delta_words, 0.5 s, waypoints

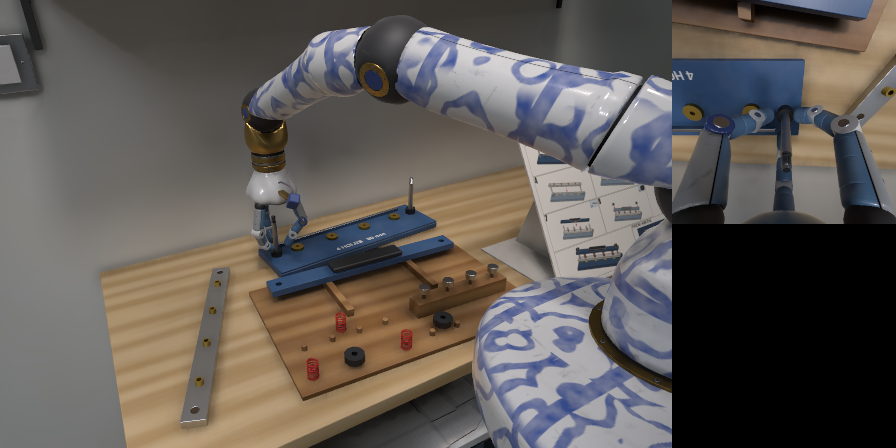R -130 438 821, -1 100 1, -100 -1 -3, 25, tips 0 -22 146, 18 11 145, -17 10 145. Base. Camera 488, -2 44 90, 100 4 0

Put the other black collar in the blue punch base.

R left 10 up 73 near 24 tipaway 0 open 23t500488501i511507501m487507501 B500500500
